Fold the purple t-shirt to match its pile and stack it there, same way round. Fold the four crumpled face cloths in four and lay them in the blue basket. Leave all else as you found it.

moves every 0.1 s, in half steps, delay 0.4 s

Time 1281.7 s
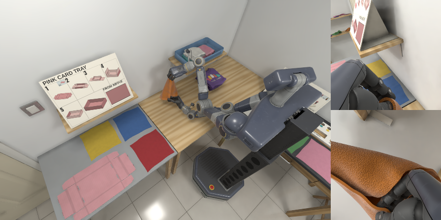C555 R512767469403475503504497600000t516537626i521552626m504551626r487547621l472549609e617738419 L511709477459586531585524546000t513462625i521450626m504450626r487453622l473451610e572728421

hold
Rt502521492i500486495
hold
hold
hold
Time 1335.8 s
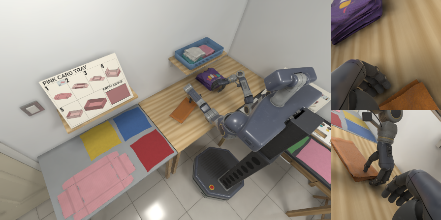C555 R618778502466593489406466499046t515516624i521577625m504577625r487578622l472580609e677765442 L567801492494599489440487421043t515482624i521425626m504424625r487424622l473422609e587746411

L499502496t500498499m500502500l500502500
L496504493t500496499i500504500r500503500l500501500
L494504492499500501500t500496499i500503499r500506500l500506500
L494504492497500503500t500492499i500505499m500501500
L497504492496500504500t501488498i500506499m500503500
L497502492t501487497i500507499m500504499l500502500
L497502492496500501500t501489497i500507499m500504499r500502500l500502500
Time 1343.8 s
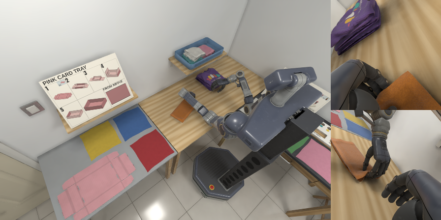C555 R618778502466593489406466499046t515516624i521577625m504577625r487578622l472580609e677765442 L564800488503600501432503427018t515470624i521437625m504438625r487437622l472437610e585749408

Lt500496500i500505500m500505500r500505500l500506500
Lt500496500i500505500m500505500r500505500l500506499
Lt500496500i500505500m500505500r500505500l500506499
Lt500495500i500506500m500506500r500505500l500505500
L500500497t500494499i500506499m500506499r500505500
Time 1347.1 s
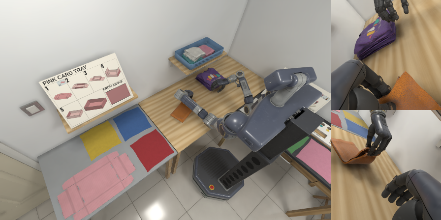C555 R618778502466593489406466499046t515516624i521577625m504577625r487578622l472580609e677765442 L557782478514598513437519424001t515464625i521448626m505448627r487453622l472451610e585752404

R501498499 L476488465511496492500e493502496
L476490465511496492500
L476494465511496492500
L476500465511496492500
L476504465511496492500
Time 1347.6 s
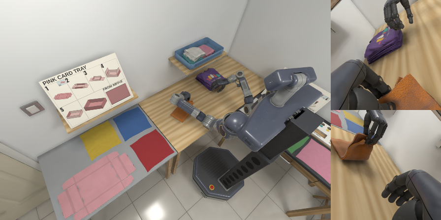C555 R618778502466593489406466499046t515516624i521577625m504577625r487578622l472580609e677765442 L550776469521595522442531425001t515464625i521448626m504448627r487453622l472451610e583754402

L476506465511498492500
L476510465510498493500
L477514466510496493500
L480516469510496493500
L480520472510496493500
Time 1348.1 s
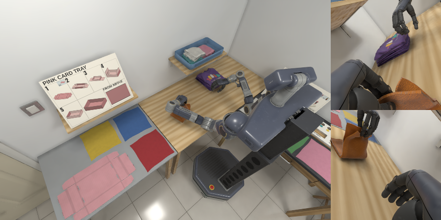C555 R618778502466593489406466499046t515516624i521577625m504577625r487578622l472580609e677765442 L543776461528590534447543427001t515463625i521447626m504448627r487453622l472451610e580756399

L480522472510496493500
L483524472510498493500
L484528473508498494500
L484530476507496496500
L486532477507496496500
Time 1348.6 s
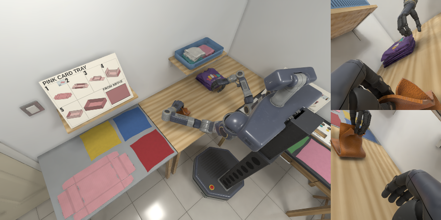C555 R618778502466593489406466499046t515516624i521577625m504577625r487578622l472580609e677765442 L538781453533584543453554430000t515463625i521447626m504448627r487453622l472451610e577757395

L487534479507498496500
L487534482506498497500
L490532484504498499500
L496520490
L499506496501500499500
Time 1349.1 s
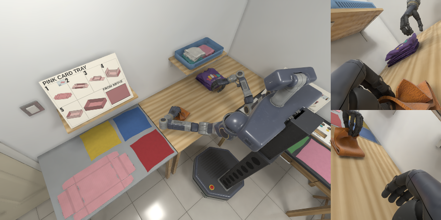C555 R618778502466593489406466499046t515516624i521577625m504577625r487578622l472580609e677765442 L533790446536578551458562434000t515463625i521447626m504448627r487453622l472451610e573758392

hold
hold
hold
hold
hold
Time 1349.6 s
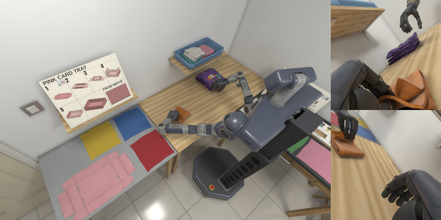C555 R618778502466593489406466499046t515516624i521577625m504577625r487578622l472580609e677765442 L531794444537576553460565435000t515463625i521447626m504448627r487453622l472451610e571758390

hold
L501498499
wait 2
L507486507497502503500
L513474513493502504500e516496516
L514470517492502506500
L516470518492502506500
L521470527492502506500
L528468534490500507500
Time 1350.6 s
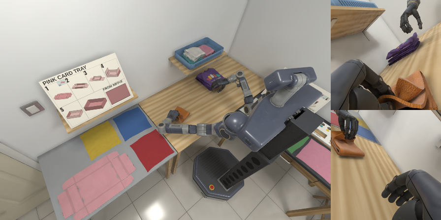C555 R618778502466593489406466499046t515516624i521577625m504577625r487578622l472580609e677765442 L532792445536578551458563434000t515463625i521447626m504448627r487453622l472451610e573758392

L531468537490500507500
L527472533492500506500
L508494511500500500500
L492516489507500496500
L483528475511500492500
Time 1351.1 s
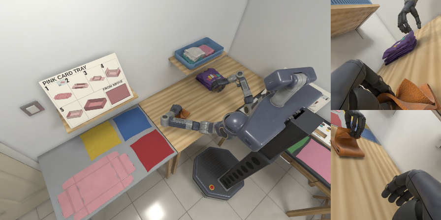C555 R618778502466593489406466499046t515516624i521577625m504577625r487578622l472580609e677765442 L538784454531585543454553429000t515463625i521447626m504448627r487453622l472451610e579758395

L482528473511500492500
L487528479510500493500
L490528484510502496500
L492530486507502496500
L493526487507502496500
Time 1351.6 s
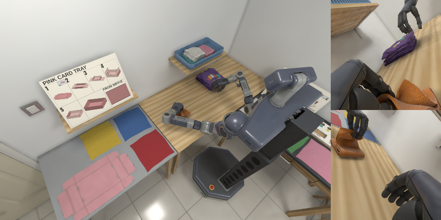C555 R618778502466593489406466499046t515516624i521577625m504577625r487578622l472580609e677765442 L537787452534581547456558431000t515463625i521447626m504448627r487453622l472451610e577758394

L497516492
hold
hold
hold
L507476507493500504500
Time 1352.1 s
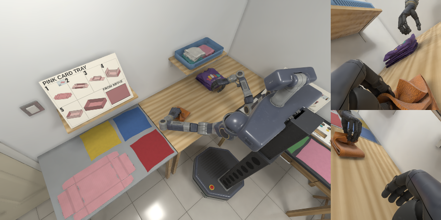C555 R618778502466593489406466499046t515516624i521577625m504577625r487578622l472580609e677765442 L535794449538577552458564436000t515463625i521447626m504448627r487453622l472451610e573758392

L513454516486498508500
L517444520484498510500
L518446521484498510500e524494518
L523454528483498511500e524492521
L528464534480500514500
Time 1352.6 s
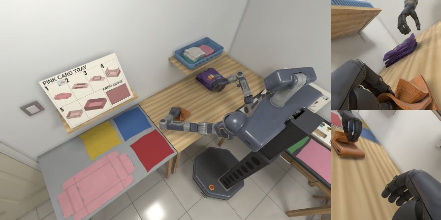C555 R618778502466593489406466499046t515516624i521577625m504577625r487578622l472580609e677765442 L536788451534582546455558432000t515463625i521447626m504448627r487453622l472451610e576758393

L530468538477500514500
L530472538477500514500
L528484537480500514500
L525496534482500513500
L527502533482500513500
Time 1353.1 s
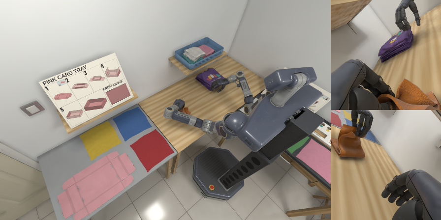C555 R618778502466593489406466499046t515516624i521577625m504577625r487578622l472580609e677765442 L542778459525591532451540423000t515463625i521448626m504448627r487453622l472451610e582757397

L525504531483500511500
L518508524486500508500
L511512514492500506500
L507510504496500504500
hold
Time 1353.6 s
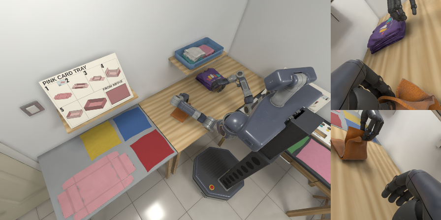C555 R618778502466593489406466499046t515516624i521577625m504577625r487578622l472580609e677765442 L549778468513598514447519418000t515463625i521448626m504449627r487453622l472451610e585755401

hold
Li499512496
hold
hold
Lm500508496
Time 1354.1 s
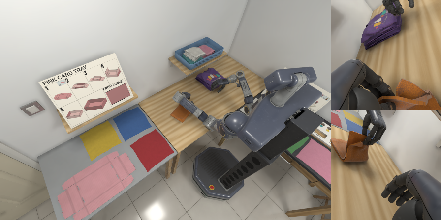C555 R618778502466593489406466499046t515516624i521577625m504577625r487578622l472580609e677765442 L550779470510599510446513417000t515463625i521448626m504449627r487453622l472451610e586754401

Lt502480492
Li498511495
Lt502479493
hold
hold
Li499513495
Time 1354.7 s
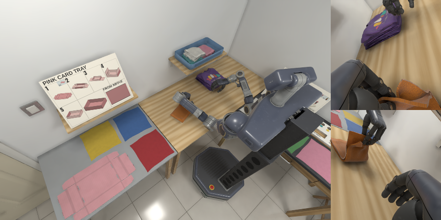C555 R618778502466593489406466499046t515516624i521577625m504577625r487578622l472580609e677765442 L550780470510599510446514417000t515464625i522449626m503450626r487453622l472451610e586754401

hold
hold
hold
hold
L489500483507500496500
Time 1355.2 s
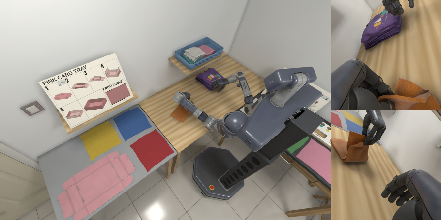C555 R618778502466593489406466499046t515516624i521577625m504577625r487578622l472580609e677765442 L550780470510599510446514417000t515462625i521447626m503449626r487453622l472451610e586754401

L479502470513500490500
L475502463516500490500
L475504463516500490500
L476510465517500489500
L477514466518500487500e492504492
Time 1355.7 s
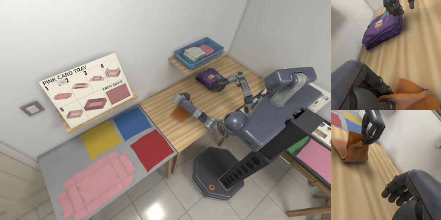C555 R618778502466593489406466499046t515516624i521577625m504577625r487578622l472580609e677765442 L548780467513598514447519418000t515462625i521448626m503449626r487453622l472451610e585755400

L476516465518500487500
L477516466520500489500
L479520470520500489500
L482524473517500489500
L483524475517500489500
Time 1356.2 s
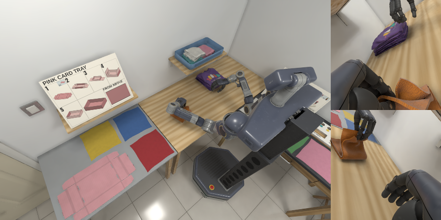C555 R618778502466593489406466499046t515516624i521577625m504577625r487578622l472580609e677765442 L541783458525591532451540423000t515462625i521447626m503449626r487453622l472451610e582757396

L484524476517500489500
L487524479514500492500
L490522482510502493500
L489522483508502494500
L490520484508502494500
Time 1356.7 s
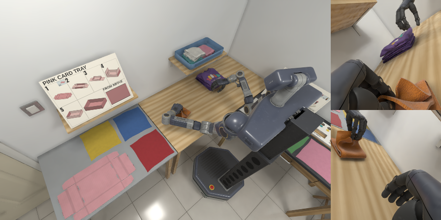C555 R618778502466593489406466499046t515516624i521577625m504577625r487578622l472580609e677765442 L537789452534582547456558431000t515461625i521447626m503450626r487453622l472451610e577758393

L496512490506502497500
hold
hold
L501502499
L500506497
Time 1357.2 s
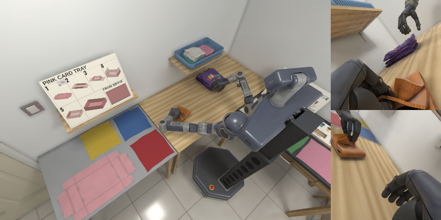C555 R618778502466593489406466499046t515516624i521577625m504577625r487578622l472580609e677765442 L534794449538577552457564436000t515461625i521447626m503450626r487453622l472451610e572758392

L501508496
L501506496t502482493
L503500500t501487495i499509497m501504498r500496500l500497500
L503494503t501494498i499503498m501499498r500494500l500495500
L504490504t500508500i500490500m501488499r500482502l500486500
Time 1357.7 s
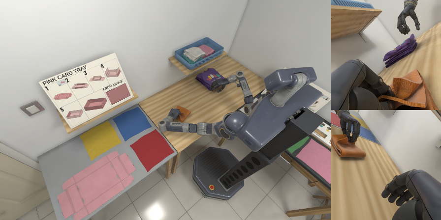C555 R618778502466593489406466499046t515516624i521577625m504577625r487578622l472580609e677765442 L534795448538577551457564436000t515461625i521447626m503450626r487453622l472451610e572758392

L506490503t500511499i500486499m501486499r500487500l500484500
Lt501512499i500488497m501484499
L500498497t500507500i500491499m501493500r500494499l501493500
L494498489t500502500i500497500m500498500l500497500
L489498480i500499501
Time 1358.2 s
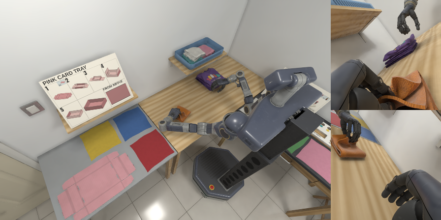C555 R618778502466593489406466499046t515516624i521577625m504577625r487578622l472580609e677765442 L535794449538577551457564436016t515469624i521439626m504438625r487438622l472437610e573758392

L484498476t500498500
L486498477t500499500
L487496476t500496500i500501500r500505500l500504500
L487498476t501492498i500503499m500501499
L487498476t501492498i500504499m500502500l500504500
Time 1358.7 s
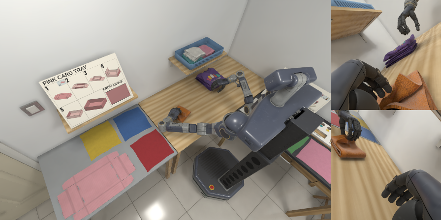C555 R618778502466593489406466499046t515516624i521577625m504577625r487578622l472580609e677765442 L533794446538577551457564436024t515473624i521434625m504434625r487433622l472432610e571758391

L487498476t500495499i500502500r500502500
L486498477t499506502i500498501m500499501r500496500l500496500
L486496477t499510502i500494501m500496501r500493500l500493500
L489488480
L490480484m500497500r500496500l500496500
